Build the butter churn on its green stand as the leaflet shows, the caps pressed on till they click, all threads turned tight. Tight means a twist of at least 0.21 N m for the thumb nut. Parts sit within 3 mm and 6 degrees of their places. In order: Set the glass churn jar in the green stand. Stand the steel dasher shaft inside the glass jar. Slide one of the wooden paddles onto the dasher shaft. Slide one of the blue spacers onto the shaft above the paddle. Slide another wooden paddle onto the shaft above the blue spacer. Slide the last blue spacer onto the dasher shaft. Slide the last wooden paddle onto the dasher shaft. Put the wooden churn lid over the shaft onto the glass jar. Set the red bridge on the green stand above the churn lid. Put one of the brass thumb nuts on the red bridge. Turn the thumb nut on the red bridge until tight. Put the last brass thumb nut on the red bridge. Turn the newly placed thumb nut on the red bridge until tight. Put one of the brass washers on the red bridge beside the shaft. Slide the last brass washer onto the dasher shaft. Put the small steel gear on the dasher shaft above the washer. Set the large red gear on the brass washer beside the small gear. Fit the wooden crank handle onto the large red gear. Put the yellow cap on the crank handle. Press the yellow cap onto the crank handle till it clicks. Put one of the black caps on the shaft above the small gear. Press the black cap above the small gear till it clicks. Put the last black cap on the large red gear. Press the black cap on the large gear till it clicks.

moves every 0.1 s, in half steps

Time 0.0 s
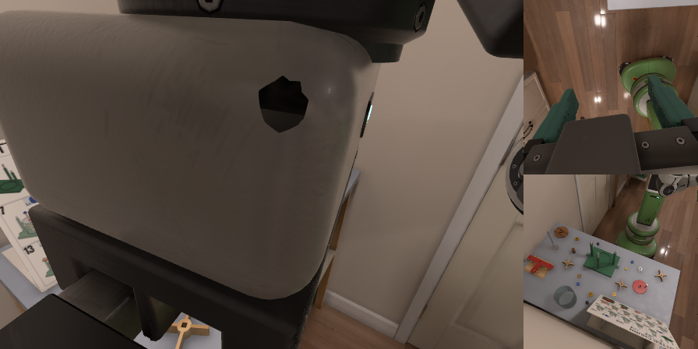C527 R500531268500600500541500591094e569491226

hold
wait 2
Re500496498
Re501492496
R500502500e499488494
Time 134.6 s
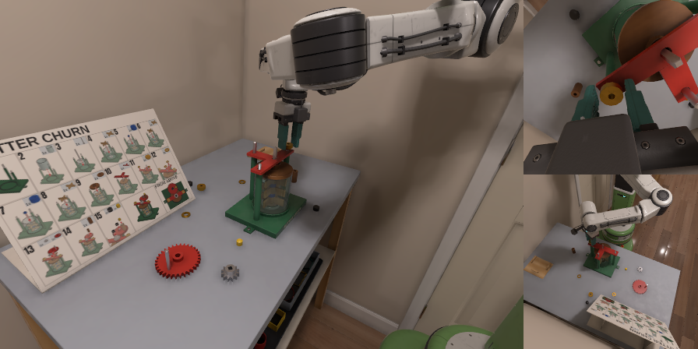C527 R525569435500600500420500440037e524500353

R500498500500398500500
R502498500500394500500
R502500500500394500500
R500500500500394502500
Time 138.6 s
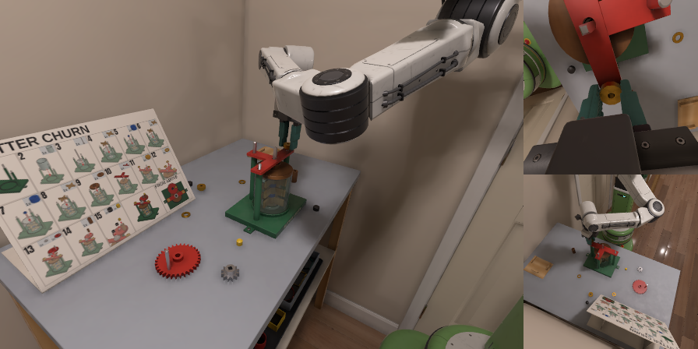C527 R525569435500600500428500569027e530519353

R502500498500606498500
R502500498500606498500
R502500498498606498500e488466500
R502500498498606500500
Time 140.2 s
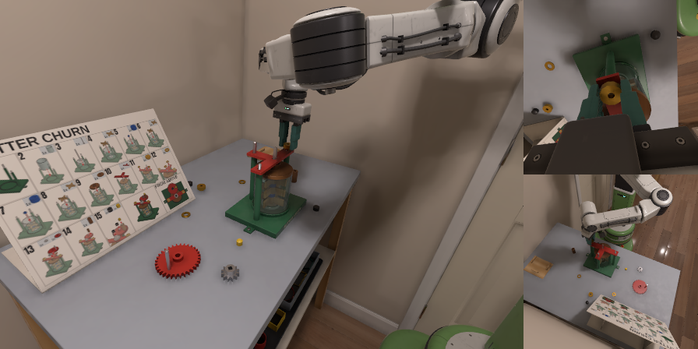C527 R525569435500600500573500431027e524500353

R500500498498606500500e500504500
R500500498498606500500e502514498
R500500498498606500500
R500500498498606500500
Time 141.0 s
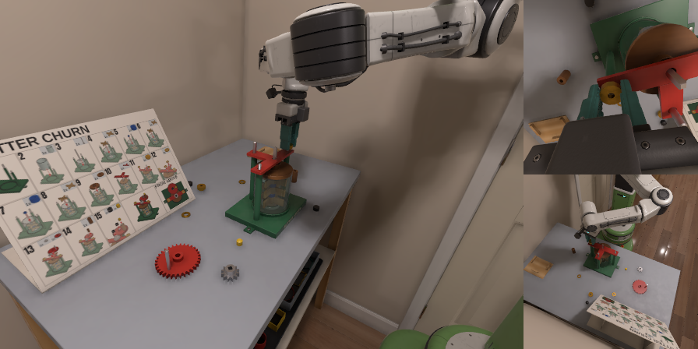C527 R525569435500600500432500427027e524499353

R500500500498600500510e500508500
R500500500498564500500
R500500500500524500500
hold
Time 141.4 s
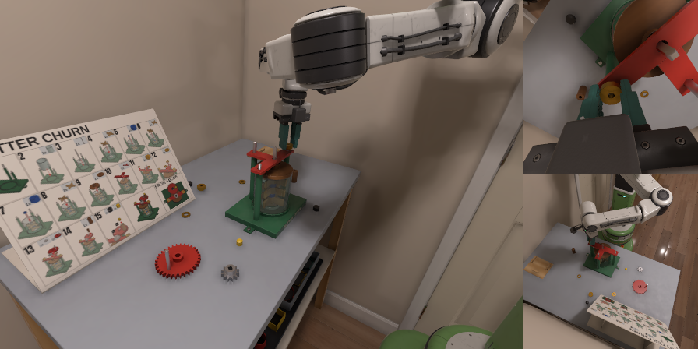C527 R525569435500600500409500458027e524500353

hold
hold
R500500498500492500500
R500500500500456500500
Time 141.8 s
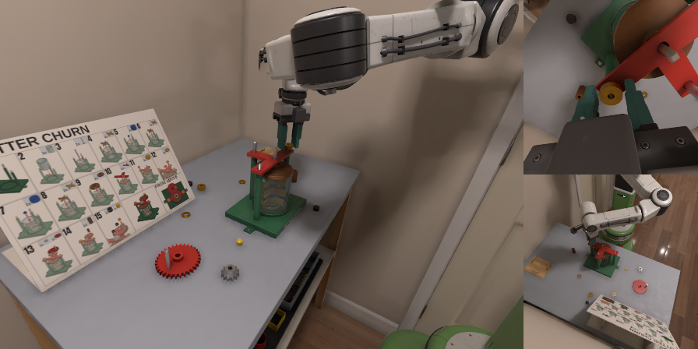C527 R525569435500600500412500452037e524500353

R502500500500416500500
R502498500500398500500
R500498500500394500500
R500500500500394502500
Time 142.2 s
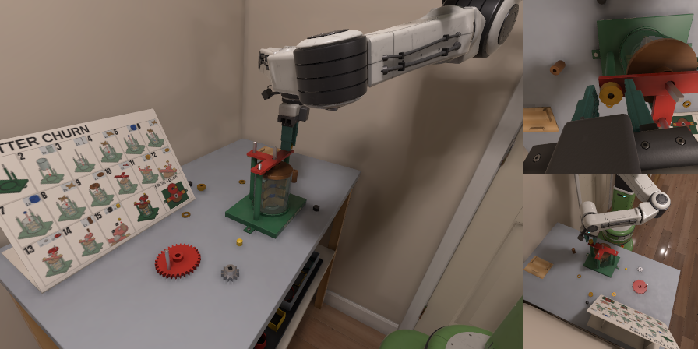C527 R525569435500600500467500405037e526507352

R500500500500394502500
R502500500500394500500
R500500500500394500500
R500500500500394500500e509530504
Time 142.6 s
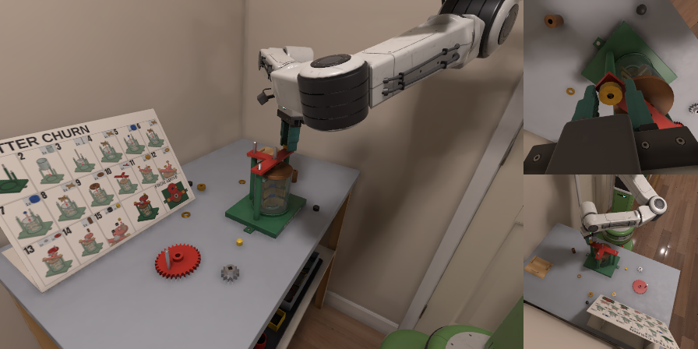C527 R525570435500600500534500406037e529514352

R500498500500394500500
R500498500500394500500e509526506
R502500500498394500500e502506502
R502500500498394502500e498498502
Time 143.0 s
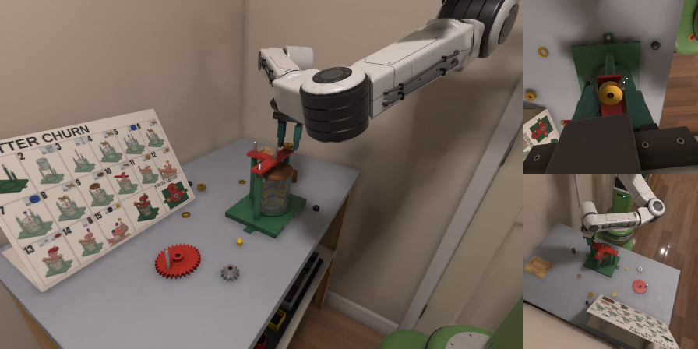C527 R525569435500600500591500458037e530519353

R500500500500394502500e496492499
R500500500500392500500
R500498500500392500500e498496500
R500500500500394500500e500498500
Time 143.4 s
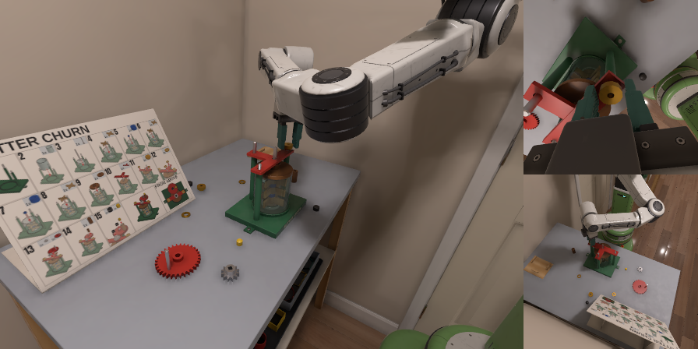C527 R525569435500600500590500544037e530519353

R500500500500394502500e498494500
R502500500500394500500e500502500
R500498500500394500500e498494500
R500498500500394500500e500498500
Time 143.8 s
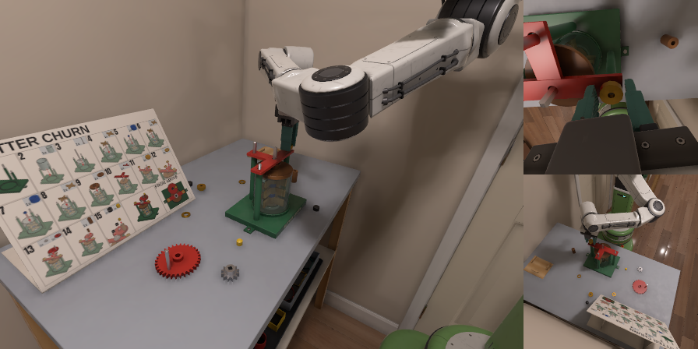C527 R525569435500600500533500594037e530518353

R500498500500394502500e502506500
R502500500500394502500e498498500
R500500500500394500500
R500500500500394500500e500498498
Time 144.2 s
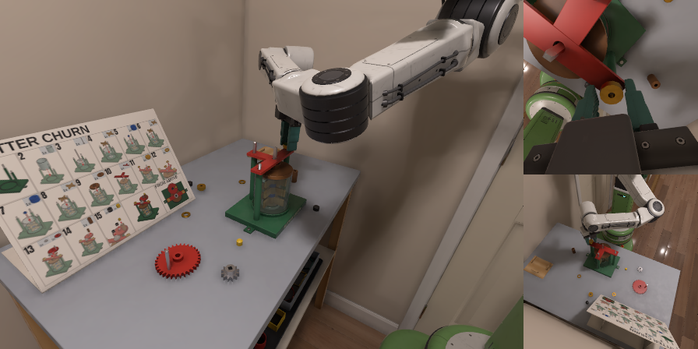C527 R525569435500600499466500594037e530519353

R500500500500392500500e500500498
R500498500500392502500
R500500500500400502500
R502500500500438500500e510522502
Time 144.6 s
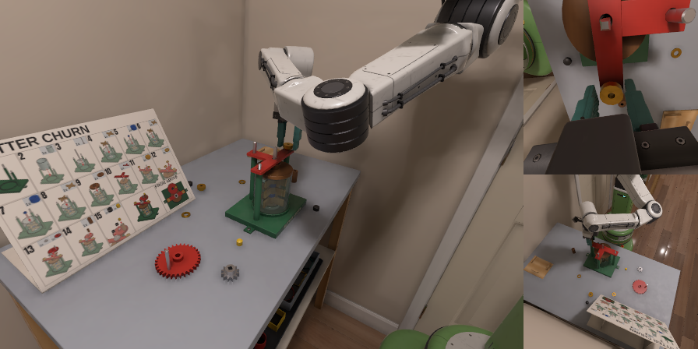C527 R525569435500600499407500538037e532523354

R502500500502478500500
hold
R500500500500500500463
hold
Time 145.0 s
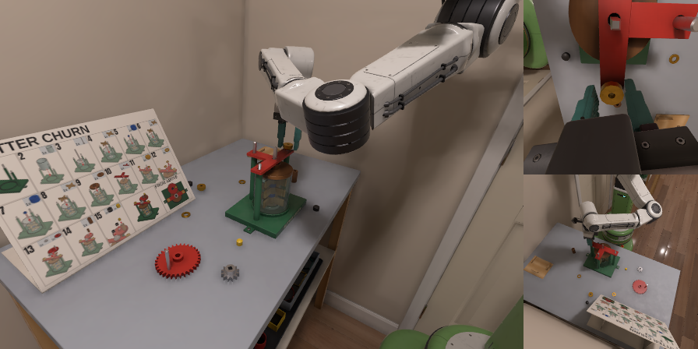C527 R525570435500600500406500534037e532524353

hold
hold
hold
hold
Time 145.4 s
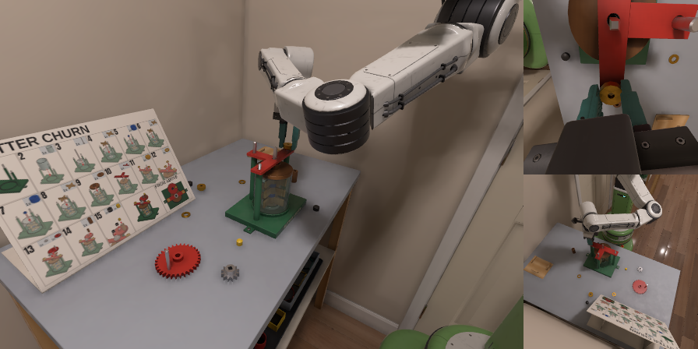C527 R525569435500600500406500534027e532524354

hold
hold
hold
hold
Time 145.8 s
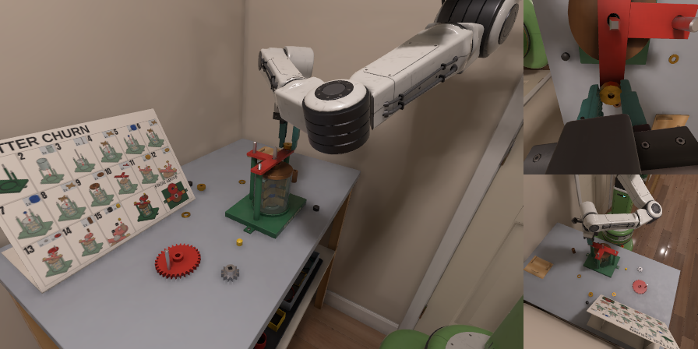C527 R525569435500600500406500534027e532524354

R502498498500544500500
R502500498500588500500
R502500498500604500500e483456495
R502500498498606500500
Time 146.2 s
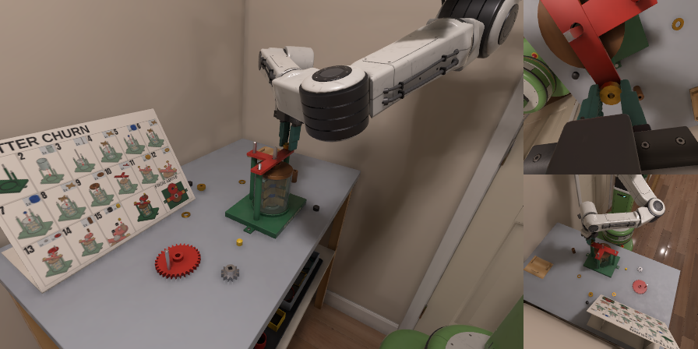C527 R525570435500600500441500581027e530518353

R502500498498608500500
R502500498500608500500
R502500498498608498500e486458499
R502500498498608500500
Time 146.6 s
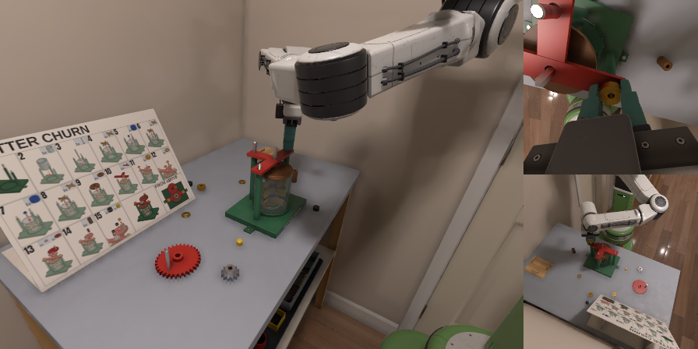C527 R525570435500600500506500600027e527511352

R502500498498608500500
R502500498498606500500
R502500498498606500500e489466504
R502500498498608500500
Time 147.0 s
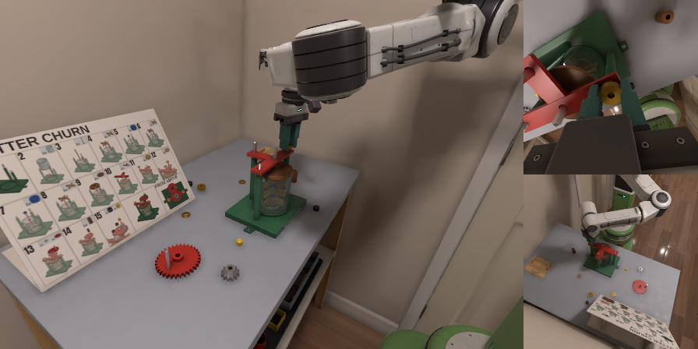C527 R525570435500600500581500559027e525504352

R500500498498608500500
R500498498498608500500e496486501
R502498498498608500500e499502504
R502500498498606500500
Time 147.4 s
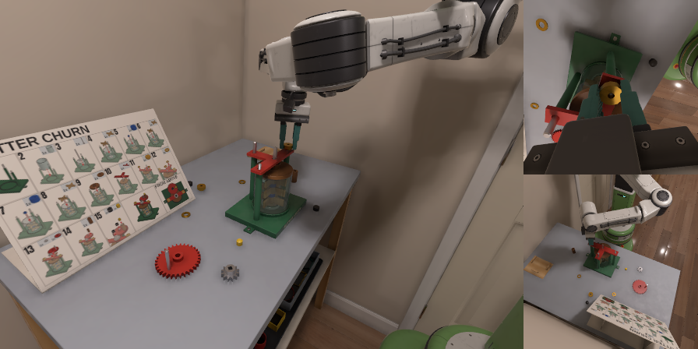C527 R525570435500600500599500485027e525501353

R502500498498606500500
R502500498498606500500e500504502
R500500498498608500500
R500500498498608500500
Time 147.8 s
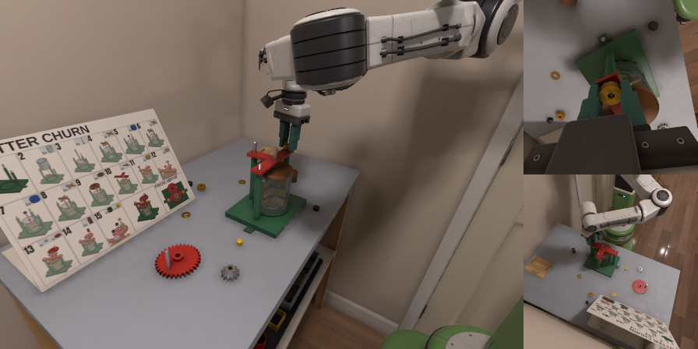C527 R525570435500600500559500419027e524501353

R500500498498606500500e500502500
R502500498498606500500
R502500498498606500500
R502500498498606500500e502510502
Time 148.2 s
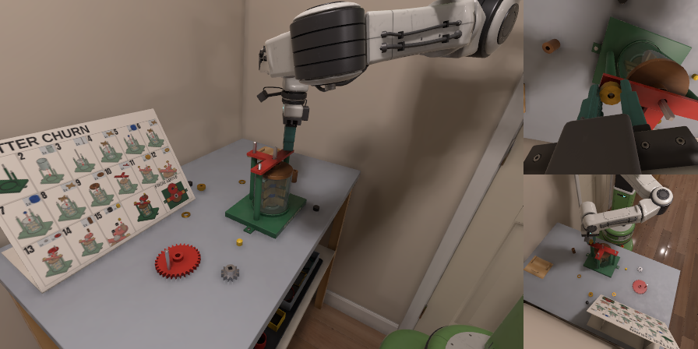C527 R525570435500600500495500400027e524499353

R500500498498606500500
R500500498498606500500
R500500498498606500500e496488501
R502500498498600500510
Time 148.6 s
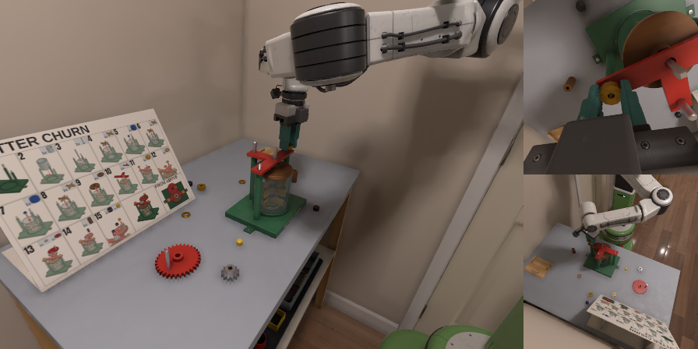C527 R525570435500600501420500440027e524499353

R502500498498564500500
hold
hold
R500498500
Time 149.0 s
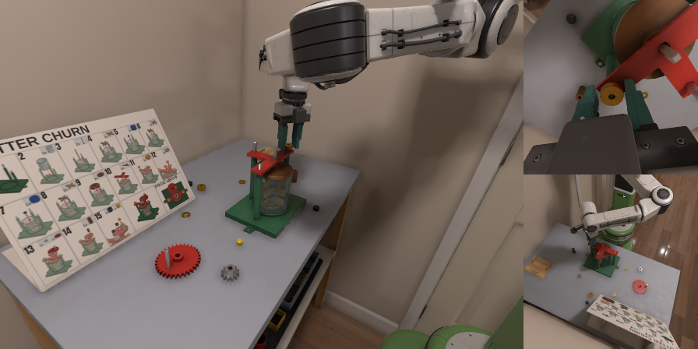C527 R525570435500600500410500456037e524498353

hold
R500498500500492500500
R500500500500456500500
R500500500500418500500
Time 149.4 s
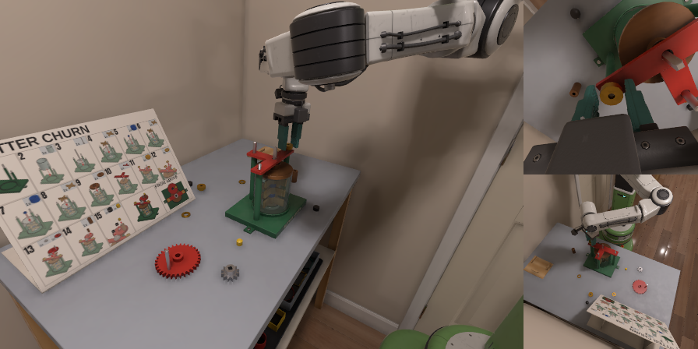C527 R525570435500600500422500438037e524499353

R500500500500398500500
R500500500500394500500
R500500500500394502500
R500500500500394502500
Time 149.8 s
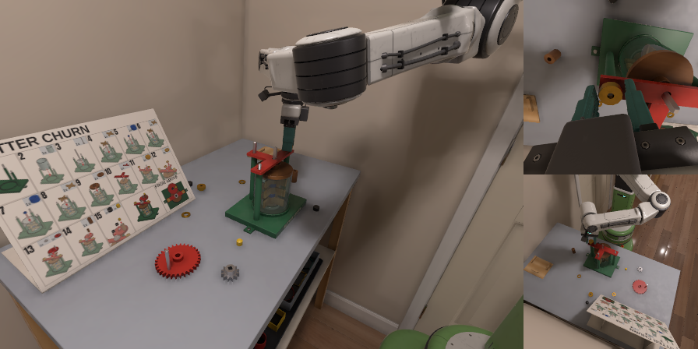C527 R525570435500600500478500402037e526506352

R502500500500394500500
R502498500500394500500
R500498500500394502500
R500500500500394502500
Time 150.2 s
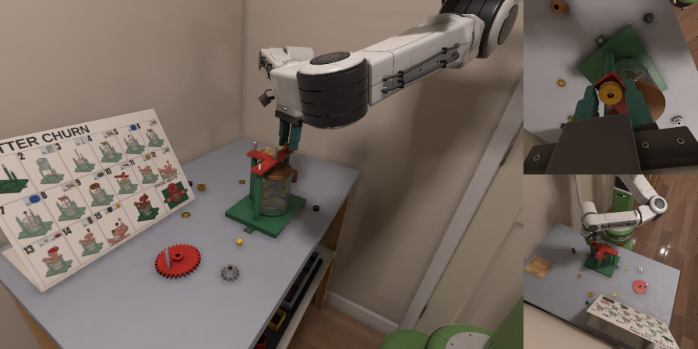C527 R525570435500600500561500421037e528514352

R500500500500394500500
R500500500500392500500e509526504
R502500500500392500500e500500502
R500500500500394500500
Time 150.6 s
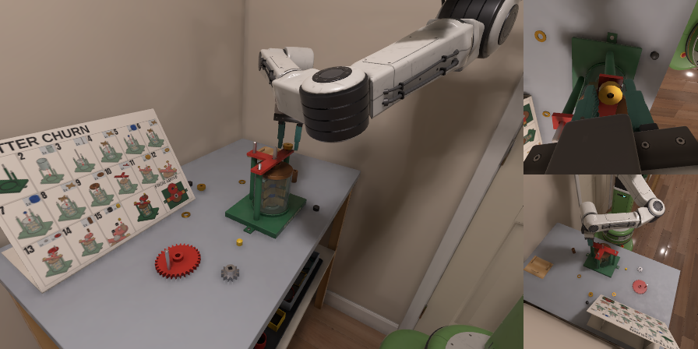C527 R525570435500600500599500488037e530519353

R500498500500394500500e498496500
R500498500500394500500e500498502
R500500500500394502500e498494502
R502500500500394500500e502504502
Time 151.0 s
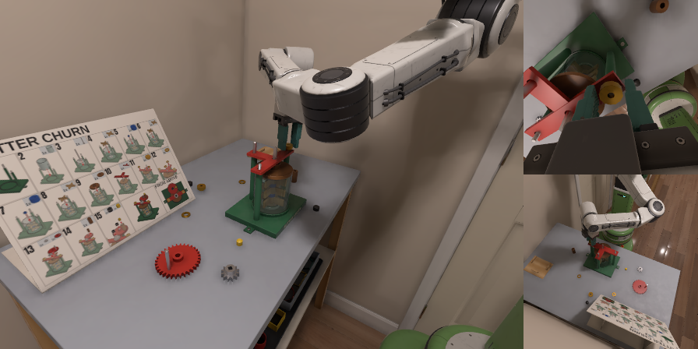C527 R525570435500600500579500562037e530519353

R500500500500394500500e498496500
R500500500500394500500e500500500
R500498500500394500500e502504500
R500498500500394500500e500498500
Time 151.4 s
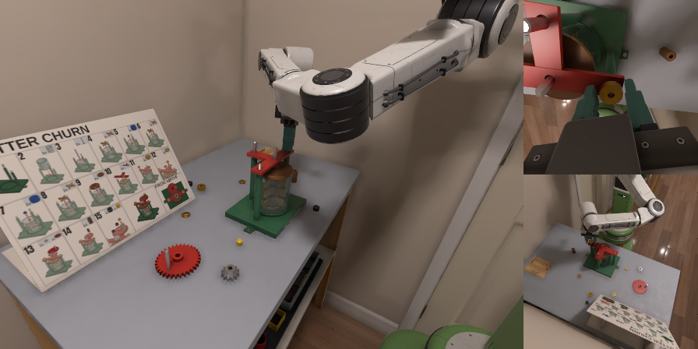C527 R525570435500600500512500599037e530519353

R500500500500394502500e502506500
R500500500500394502500e498498500
R502500500500392500500e500502500
R500498500500392500500e496490499
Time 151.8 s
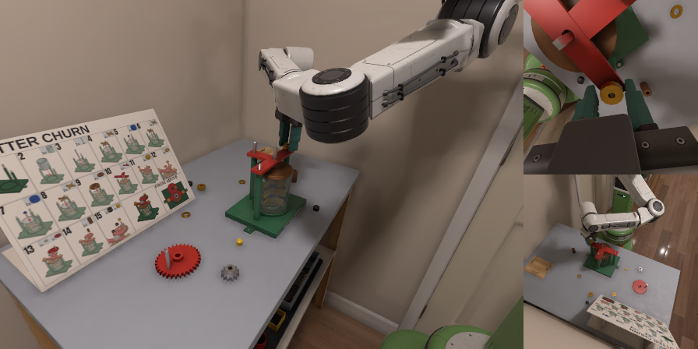C527 R525570435500600500438500579037e530519353

R500500500500394500500e502504500
R500500500500402500500
R502500500500436500500e508520502
hold
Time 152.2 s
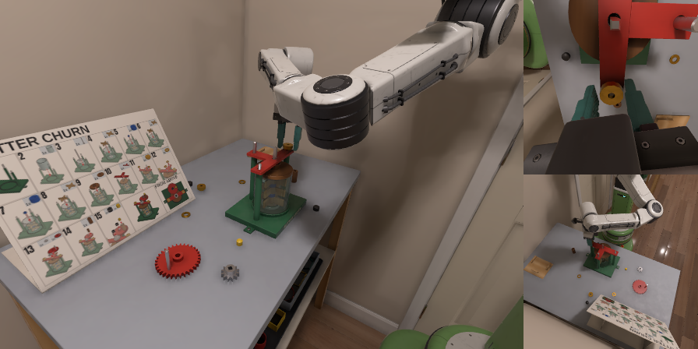C527 R525570435500600500405500532037e531522353

hold
R500500500500500500463
hold
hold
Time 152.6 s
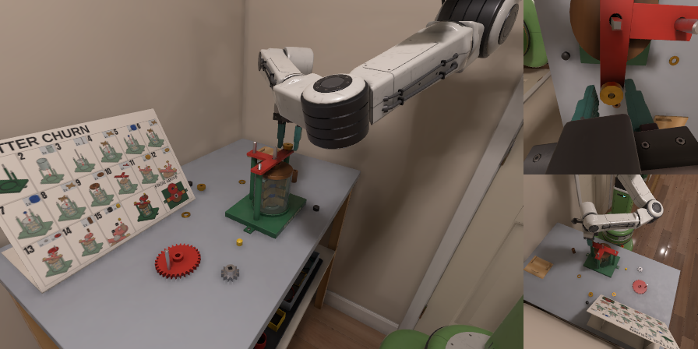C527 R525570435500600500405500532037e531522353

hold
hold
hold
hold
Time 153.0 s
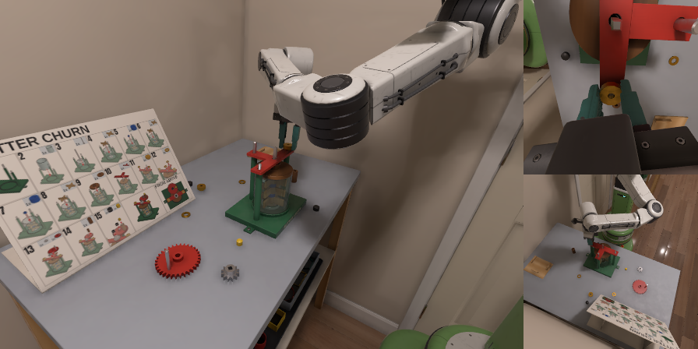C527 R525570435500600500405500532027e531522353

hold
R502498500500544500500
R502498500500588500500
R502498498500606500500e485458495
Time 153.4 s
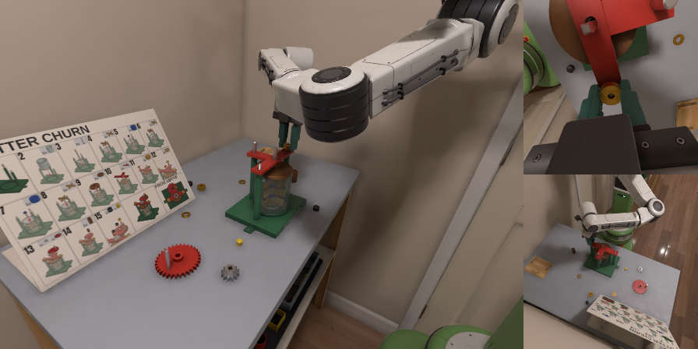C527 R525570435500600500426500567027e530519353

R502498498500608500500
R502498498500608498500
R502498498500606498500e488460500
R502498498500606500500
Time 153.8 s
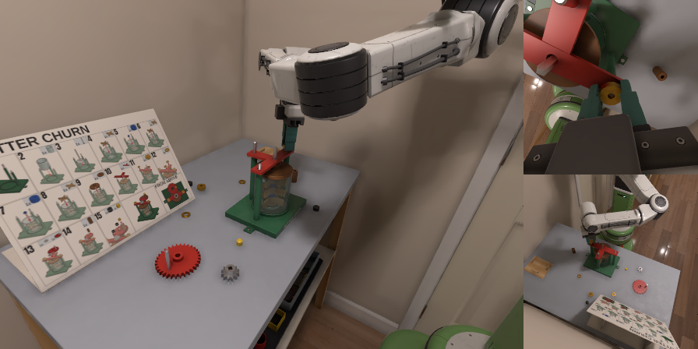C527 R525570435500600500495500600027e527510352

R502498498498606500500
R502498498498608500500
R502498498498608500500e489464504
R502498498498606500500
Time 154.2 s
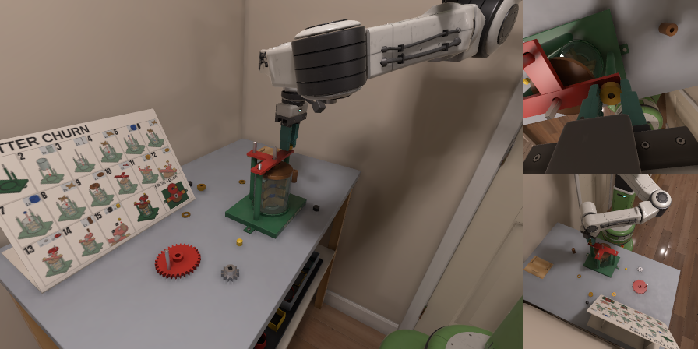C527 R525570435500600500568500574027e525504352

R502498498498606500500
R502498498498608500500e495488503
R502498498498608500500e499502504
R502498498498606500500
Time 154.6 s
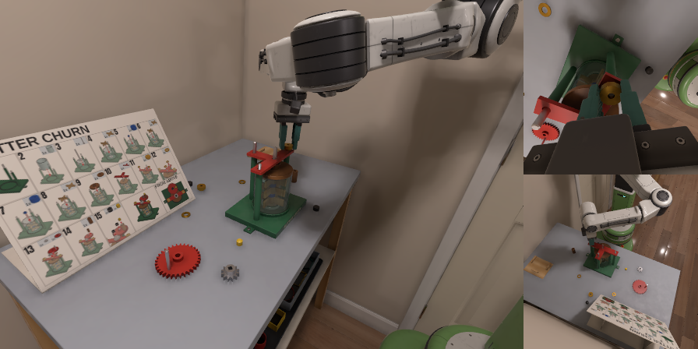C527 R525570435500600501600500504027e525501353

R500498498498606500500
R500498498498608500500e500504502
R500498498498608500500
R500498498498606500500
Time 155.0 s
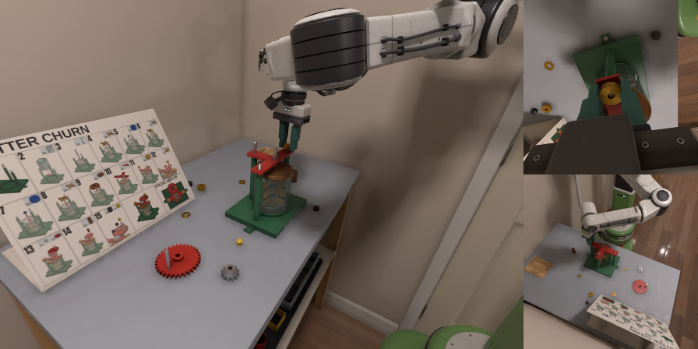C527 R525570435500600500573500432027e524501353

R500498498498606500500e500504500
R500498498498606500500
R500498498498606500500
R500498498498608500500e500502500
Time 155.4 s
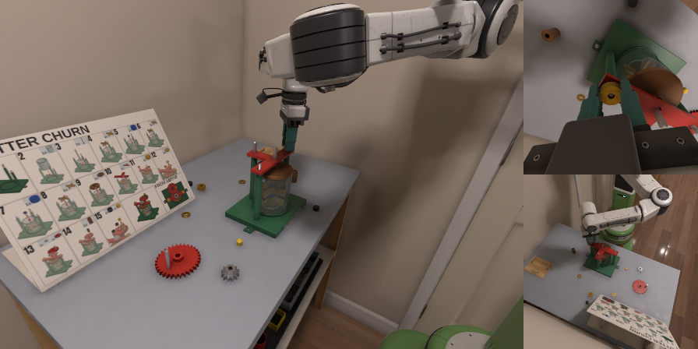C527 R525570435500600500504500400027e524499353

R500498498498608500500
R500498498498606500500
R500498498498606500500e498492502
R500498498498606500500e500500502
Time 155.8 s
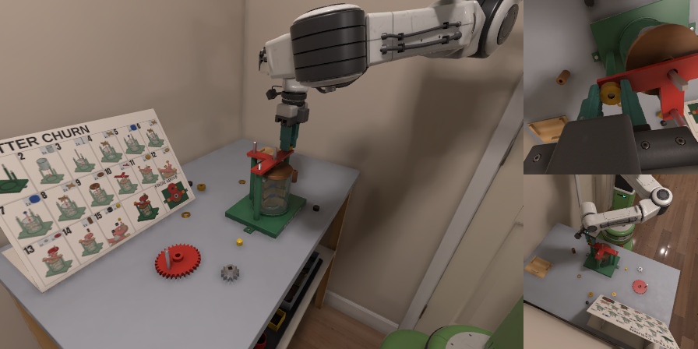C527 R525570435500600500432500427027e524500353

R500498498498600500510e499502504
R500498498498564500500
R500498498498524500500
hold
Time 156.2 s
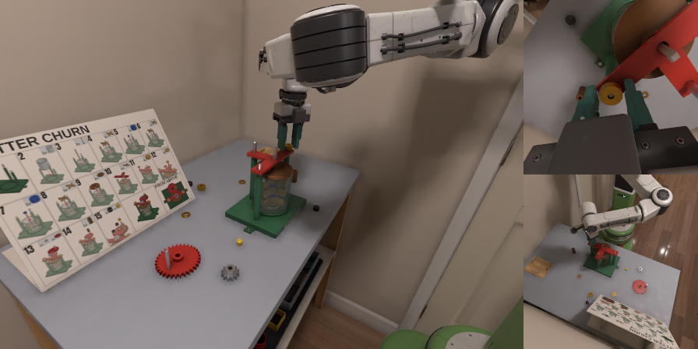C527 R525570435500600500409500458036e524500353

R500500500500492500500
R500500500500456500500
R502500500500416500500
R502500502500398500500
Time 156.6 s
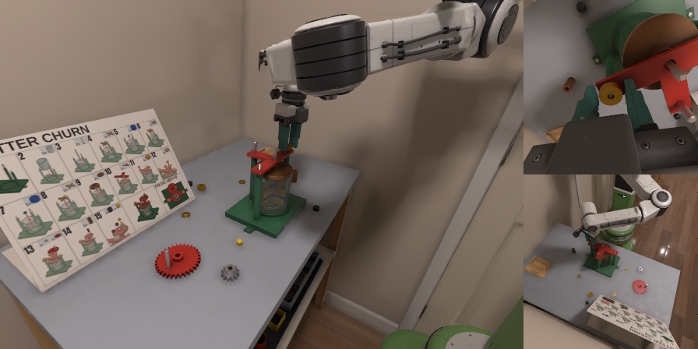C527 R525570435500600500434500425037e525502352

R500500500500394500500
R500498500500394502500e506524499
R500500500500394502500
R500500500500394500500
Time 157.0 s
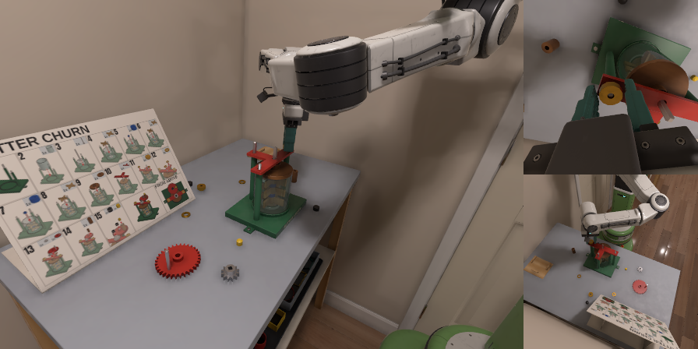C527 R525570435500600500496500400037e527509352

R500500500500394500500
R500500500500394500500
R502498500500394500500
R500498500500392502500
